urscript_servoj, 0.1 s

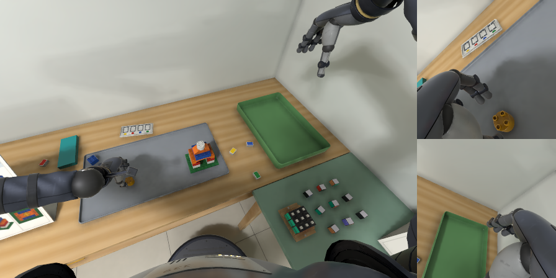R joints 78 57 -43 109 -112 101 -141, 532 -299 433, 0 0 -100, 100 0 0, 96, tips 15 -12 123, 21 106 124, 4 106 125, -13 107 122, -28 104 102. L joints 73 70 -117 127 13 -61 100, 414 295 61, 0 0 -100, -98 -19 0, 53, tips 15 -13 124, 24 -81 125, 7 -80 126, -10 -40 66, -21 -39 59. Torso joints 713. Camera 123 -5 665, 59 -4 -81, -7 -100 0
servoj([1.3649, 0.9956, -0.7472, 1.9050, -1.9552, 1.7572, -2.4535]) # right
rq_move(0) # right
set_thumb([0.015, -0.012, 0.123]) # right
set_index([0.021, 0.106, 0.124]) # right
set_middle([0.004, 0.106, 0.125]) # right
set_ring([-0.013, 0.107, 0.122]) # right
set_little([-0.028, 0.104, 0.102]) # right
servoj([1.2697, 1.2212, -2.0451, 2.2156, 0.2254, -1.0567, 1.7527]) # left
rq_move(114) # left
set_thumb([0.015, -0.013, 0.124]) # left
set_index([0.024, -0.081, 0.125]) # left
set_middle([0.007, -0.080, 0.126]) # left
set_ring([-0.010, -0.040, 0.066]) # left
set_little([-0.021, -0.039, 0.059]) # left
set_torso([0.713])

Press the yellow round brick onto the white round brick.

servoj([1.2104, 1.1790, -2.0458, 2.1669, 0.1696, -1.0559, 1.8041]) # left
rq_move(143) # left
set_thumb([0.015, -0.018, 0.125]) # left
set_index([0.024, -0.076, 0.125]) # left
set_middle([0.007, -0.076, 0.126]) # left
set_little([-0.022, -0.040, 0.059]) # left
